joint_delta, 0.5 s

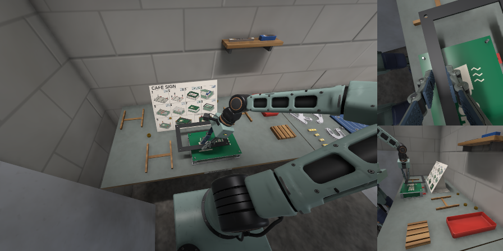R joints 91 50 84 139 -38 46 -69, 317 -8 132, 0 39 -92, 100 0 0, 24. Torso joints 379. Base. Head -8 50. Camera -4 124 690, 63 -9 -77, -15 -99 0

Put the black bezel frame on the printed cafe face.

R607538457486458547387477 B500500500
